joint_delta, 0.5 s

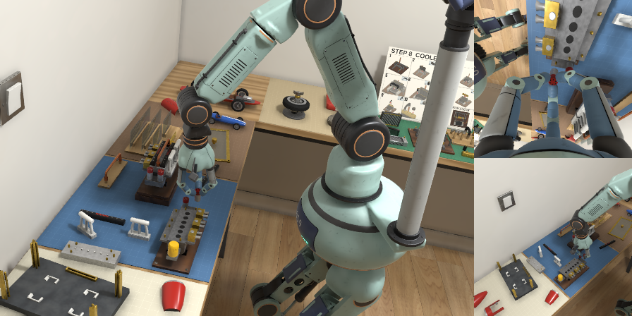R joints 2 19 118 -6 43 45, 372 -28 119, -14 -7 -99, 73 -68 -6, 11, tips 0 -14 146, 12 7 146, -11 7 146. Torso joints 270. Base. Camera 588 962 851, -25 -81 -52, -97 21 14

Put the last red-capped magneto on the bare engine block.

R502526502500472499489t500514493i483490489m517490490 B500500500
